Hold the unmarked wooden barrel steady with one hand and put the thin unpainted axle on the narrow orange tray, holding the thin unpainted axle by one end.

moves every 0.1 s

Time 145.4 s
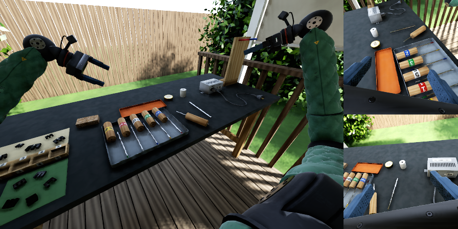C535 R592527422433549556565501576110e655605328 L423548391579554528512531406110e336588279

R500498498 L500499498
Le499493501
Le492482495
Le489473493
R499498498 Le489472492
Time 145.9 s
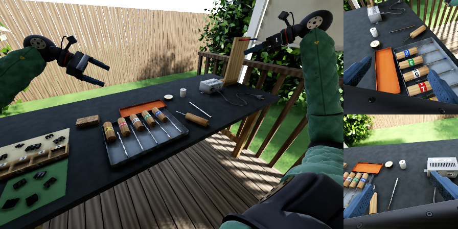C535 R593527422433549556565502576110e655605328 L423548391579554527512531406110e332581276

Le490472492
L499498499e491471492
R500498499 Le494474495
hold
hold
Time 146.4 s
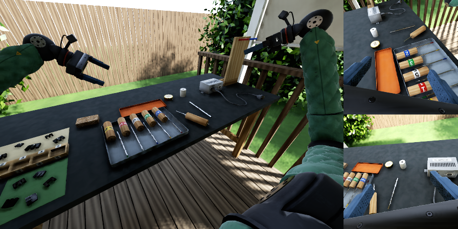C535 R593527422433549556565502576110e655605328 L423547391579554527512531406110e327567271

hold
hold
hold
R490505494 L511502501501501500500
R479512490499500500500 L524506504501502501500
R470519487497499499500 L535510507501505502500
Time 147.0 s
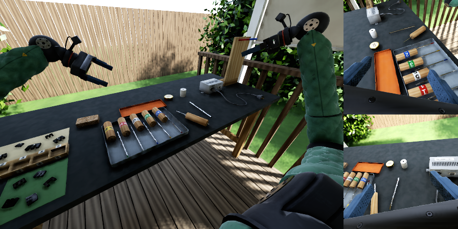C535 R588530421433549556565502576110e655607327 L428549392579555527510531406110e329568274

R466523484496498498494 L540511508502508503488
R463527482495498498500 L545514508503511503500
R463529482494498498487 L545515508503512504474e529503535
R464530482494498498500 L545517507503512504500
R464532482494498498493 L546517507504512504486
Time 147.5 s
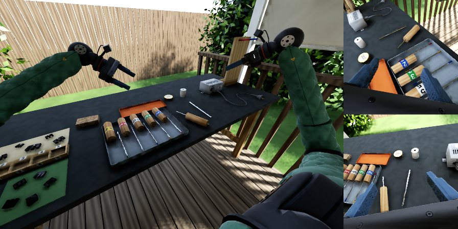C535 R569546412433557548563507578097e653613324 L451558397580559513489536407082e342570291

R466533483494498498500 L545519508503511504500
R467534484493497498493 L544519508503511504485
R467536484493497498500 L544522508503512504500
R469536485494498498493 L541522508503512504486
R471538485494498498500 L541524507504512504500
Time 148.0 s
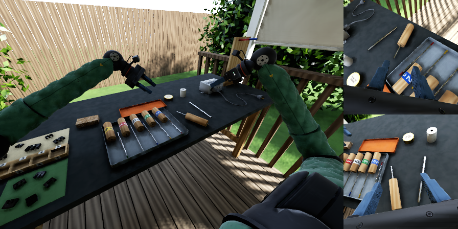C535 R551566404434565539560514579076e652618321 L475570402577564499466539414039e360573307

R473540486494498498500 L541525507504511504497e538504526
R474541487494498498500 L540527507503511504500
R477541488494498498500 L537528507503511504500
R480540488494498498500 L534530506503510503500
R483535490496498498500 L528527505503508503500
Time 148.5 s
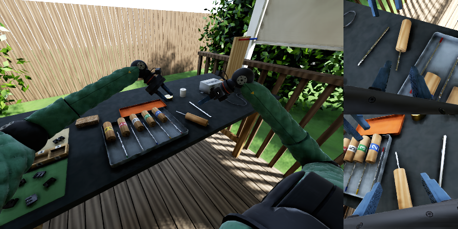C535 R538589398436571529558521579076e651623318 L496586406571570487447540426036e378576318

R487528493498499499500 L521522503502505502500
R491521495 L515516502
R495511496 L508509501
L503502500500500500500
hold
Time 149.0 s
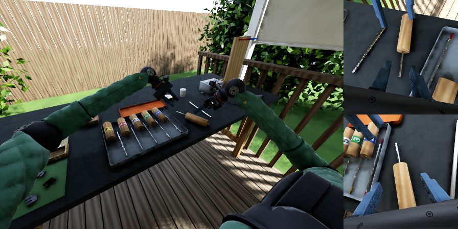C535 R533599396436572527558522579076e650627315 L503594408569571485443540429036e385578321

hold
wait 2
R499497499 L499497498
R499496498 L499496497
L499497497
hold
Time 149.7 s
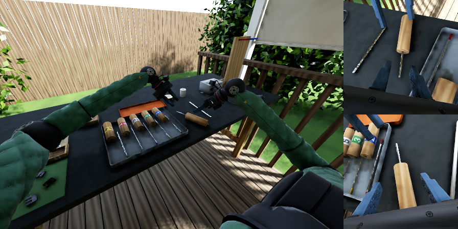C535 R533598396436572527558522579076e650627315 L503593408569571485442540429036e385578321

hold
hold
R496505500
R493512500500500500495
R491517501
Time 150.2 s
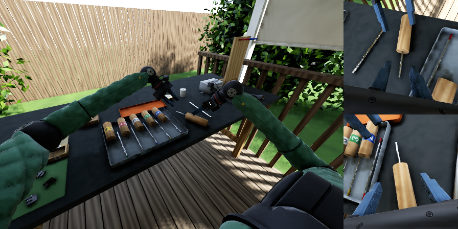C535 R532602396436572526558522579075e650628315 L503594408569571485442540429036e385578321

R491518501500500500487
R490517500
R492514500500500500497
R493511500
R495508500
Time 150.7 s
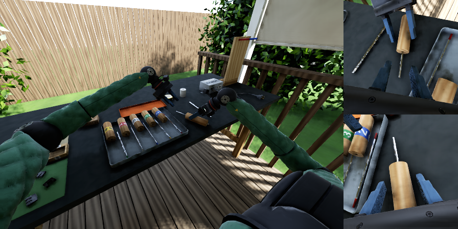C535 R527611397436572526557522579060e648631314 L503594408569571485442540429036e385578321

hold
hold
R500498499500500500460
R500498499500500500460
R500498499500500500460
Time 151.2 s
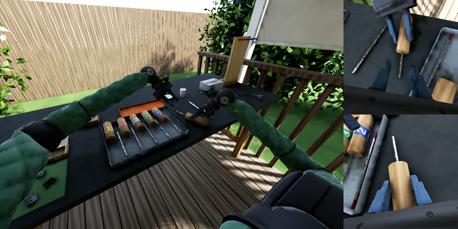C535 R527612397436572526557523579039e648631314 L503594408569571485443540429036e385578321

hold
L500499499500500500494
R499496498502500502500 L503505500
R499493498504500505500 L506511501500500500484
R500491499505500506500 L509516501
R500491499505500506500 L509517502
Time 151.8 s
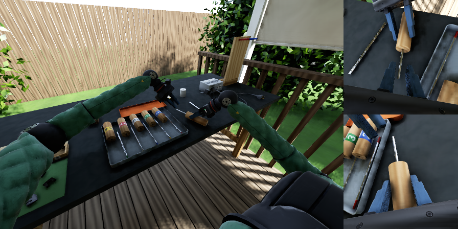C535 R527610397431566530556522580039e647635310 L506599409569571485442540429020e387581322

L508517502
R500496498 L507515502
L506512501
L505508500
R499498499
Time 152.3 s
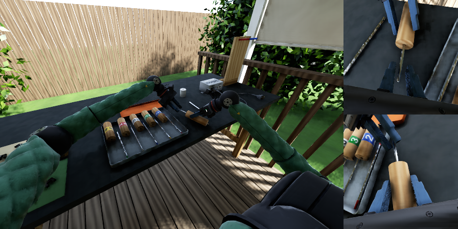C535 R527609397430565531556522580039e646637309 L509607410569571485442540429020e390585322

L500499499
L499498499
L499498499501500500480
hold
hold
hold
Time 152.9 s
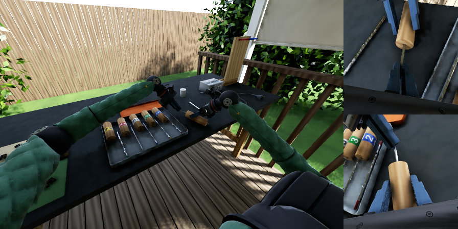C535 R527609397430565531555522580039e646637309 L509607410569571485442541429005e390585322

hold
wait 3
L496498501
L491497505
L486496509
L482496512
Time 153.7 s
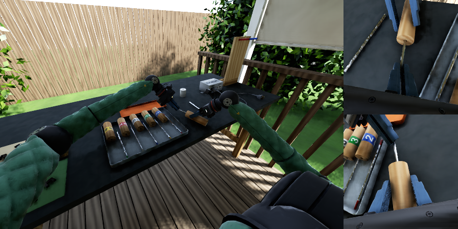C535 R527609397430565531555522580039e646637309 L506606412569571485442541429005e390584322

L478495515
L475495517500500500500
L473494518
L472494518
L473494518
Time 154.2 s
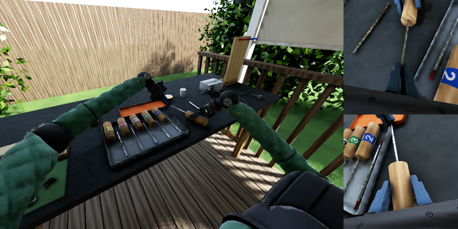C535 R527609397430565531556522580039e646637309 L493604422569571485442541429005e390582323

L473494519
L473494518
L474494517
L476489516
L481483512
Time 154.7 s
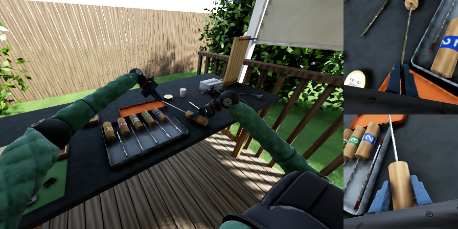C535 R527609397430565531556522580039e646637309 L479601432569571485442541429005e392577324

R501498498 L488479507
L495479502
L499486499
hold
hold
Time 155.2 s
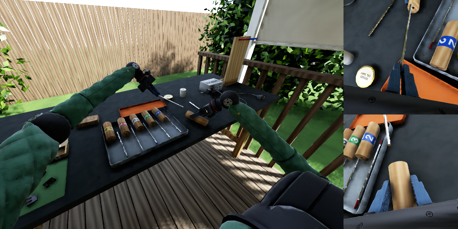C535 R527609397430565531555522580039e646638309 L476594435568571485442541429005e393572325

R499498499
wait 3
R500498499
hold
hold
L490498494499498500500
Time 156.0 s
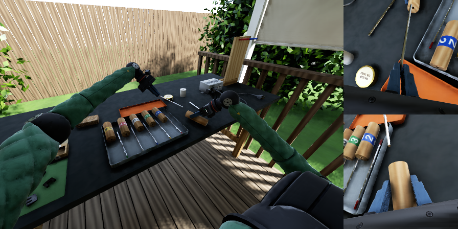C535 R527609397430565531555522580039e646637309 L475594434568571485442540429005e393573325

L479498489498496500500
L475498489497492499500
L478498490495487498500
L480498491494484499500e476505488
L480497492493484499500e477502487
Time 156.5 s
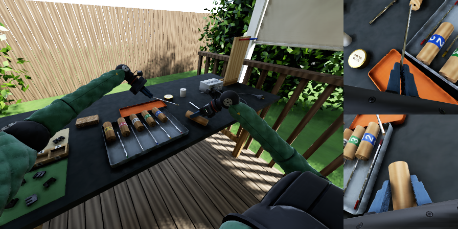C535 R527609397430565531555522580039e646638309 L464595430571570494459534415005e378576318

L480497492493484499500
L479498492493483499500
L479498491494483499500
L479498491494484499500
L479499491493483499500
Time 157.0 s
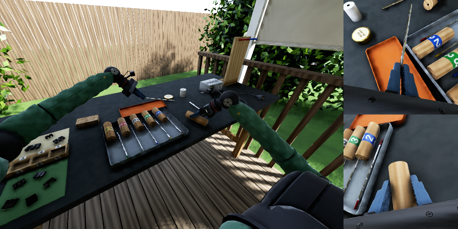C535 R527609397430565531555522580039e646638309 L453595426572569508489523403005e363576308

L480499492493483499500
L479501492494483499500
L478502492494484499500
L480504492493484499500
L480506492493483499500
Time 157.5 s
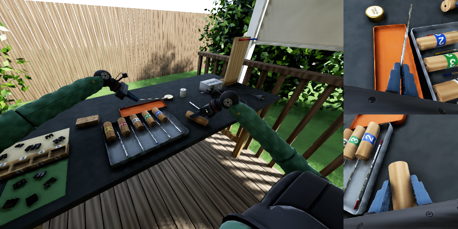C535 R527609397430565531555522580039e646638309 L442597423568570522520511403005e351575299

L481509492494484499500
L484510493494485499500
L485513494494486500500
L486514495495488500500
L488517494497492500500
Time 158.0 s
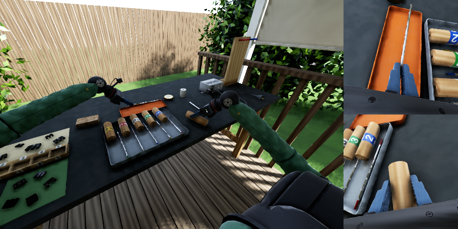C535 R527609398430565531555522580039e646638309 L434605420562572531544501410005e343575291

L490520494499496500500
L493517496
L496513497
L497509498
L498507498
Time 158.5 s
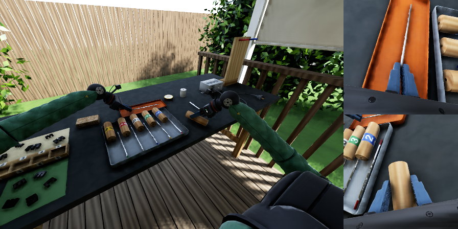C535 R527609398430565531555522580039e647638309 L431613419561573532546500411005e341579288

L499502498500499500500
hold
hold
hold
L500499499500500500517
hold
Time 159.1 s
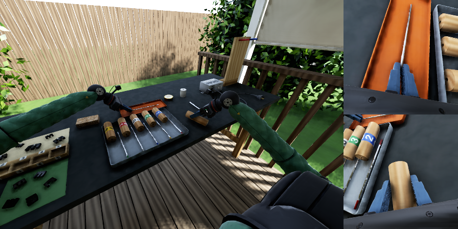C535 R527609398430565531555522580039e647638309 L431613419561573532547500412009e341579288

hold
hold
L499497498
R500500498499500499500 L498490498
R500501498498500498500 L496482497500500500506e501492503
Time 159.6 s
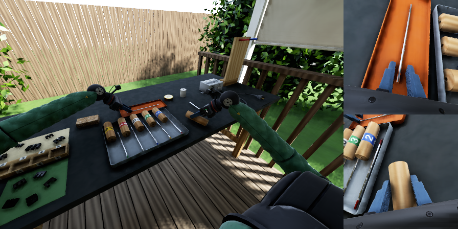C535 R527609398430565530556522580039e647637309 L431612418561573532547500412022e341579288

R500501499498500497500 L493473495e499489501
R500502499498500496500 L490469493500500500518e497487499
R500502498498500497500 L487467492e495487496
R500501498498500497500 L484467491501500500510e494487495
R500500499498500498500 L481470489
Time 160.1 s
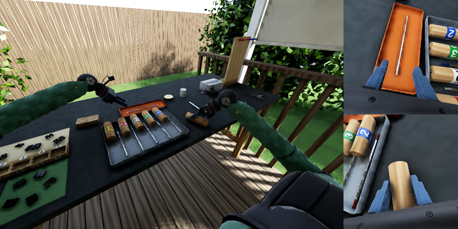C535 R528611397434570528557522579039e648633312 L425597415561573533547500412050e337570284

R499500499499500498500 L480472488
R499500499499500498500 L484479490
R500500499499500499519 L487483492
L492489495
hold
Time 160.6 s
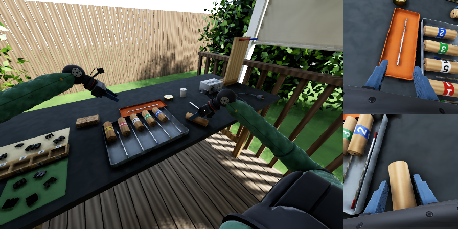C535 R527612398436572526557522579058e649632313 L417587411561572533547501412050e332566279

hold
R500497499
R502490499
R505481499500500499505
R509474499
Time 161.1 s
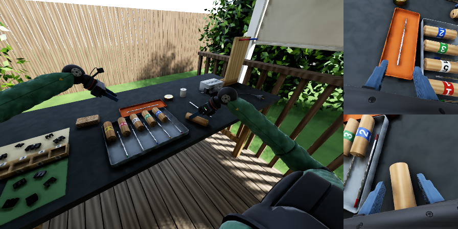C535 R529608398436572526557522579063e650629315 L417587411561573533547501412050e332566279

R512470498500500500509
R515468496
R518466494500500500508
R520470492
R520473491
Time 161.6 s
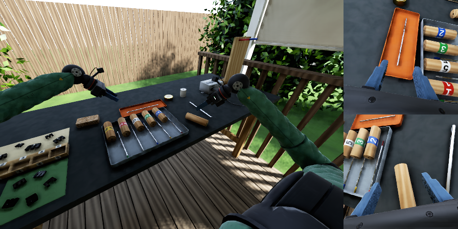C535 R537592396436573526558522579080e652624316 L417587411561572533547501412050e332566279

R517478492
R513483493
R507490496
hold
hold
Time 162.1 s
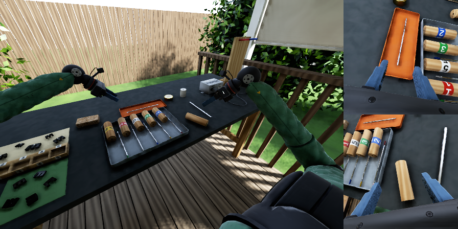C535 R543585394436573526558522579080e653624316 L417587411561573533547501412050e332566279

hold
hold
R500498498
hold
hold
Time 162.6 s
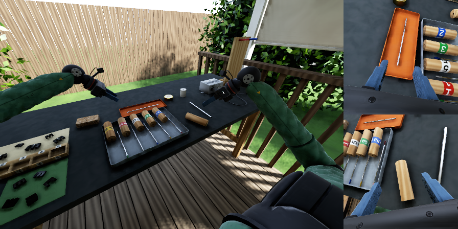C535 R543585394436573526558522579080e653624315 L417587411561573533547501412050e332566279

hold
hold
hold
hold
hold
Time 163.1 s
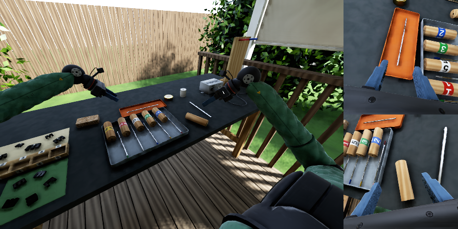C535 R543585394436573526558522579080e653624315 L417587411561573533547501412050e332566279

done
